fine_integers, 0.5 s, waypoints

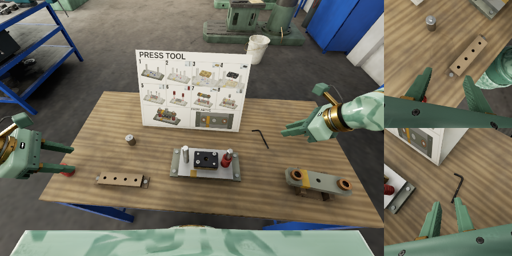R 413 -313 142, 36 34 -87, 70 -71 1, 24. L 312 356 140, 22 -45 -86, -89 -45 0, 56. Base. Head 0 54. Camera 123 0 552, 59 0 -81, 0 -100 0
41339,-31323,14212,-26538,-10925,-7108,2375,31160,35623,14033,23765,-14609,6424,5592,0,0,0,6,9422

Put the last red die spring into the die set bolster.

41361,-31333,14195,-26548,-10927,-7099,2375,31029,45888,9892,24141,-14337,6478,5592,1,-3,2,0,9421
